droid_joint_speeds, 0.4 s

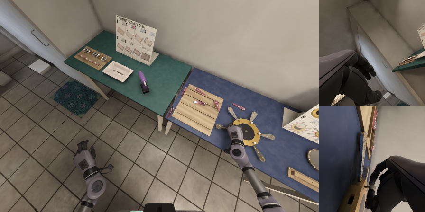R joints -29 41 84 -88 -22 77, 386 -544 32, 43 -75 -51, 90 40 17, 1, tips 16 34 109, 22 56 109, 5 45 62, -12 43 56, -28 40 51. L joints -55 24 117 -96 -52 125, 261 400 144, 63 44 -64, -53 -37 -77, 34, tips 15 -22 125, 23 -72 125, 5 -72 125, -11 -40 66, -27 -38 59. Torso joints 634. Base. Head 0 66. Camera 220 0 786, 41 0 -91, 0 -100 0

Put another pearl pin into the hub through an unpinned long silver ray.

[0.00, 0.03, -0.06, -0.28, -0.04, 0.40, 1.00, 0.000, 0.005, -0.003, -0.001, -0.005, -0.004, 0.000, 0.000, 0.000, 0.000, 0.000, 0.000, 0.000, 0.000, 0.000, 0.00, 0.00, 0.00, 0.00, 0.00, 0.00, 0.64, 0.000, 0.000, 0.000, 0.000, 0.000, 0.000, 0.000, 0.000, 0.000, 0.000, 0.000, 0.000, 0.000, 0.000, 0.000, 0.000, 0.000, 0.000, 0.000, 0.00, 0.00]
